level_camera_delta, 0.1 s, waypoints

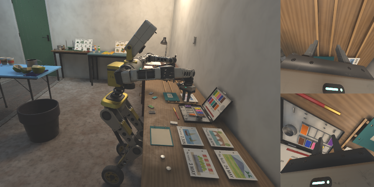R 367 507 1144, 1 100 0, -61 1 79, 30. L 321 499 1575, 1 100 0, 98 -1 -20, 60. Base. Camera 596, 2 38 93, 100 -4 0

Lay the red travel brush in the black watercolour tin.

R480505485501567500500 L500500501500499500500 B500500500
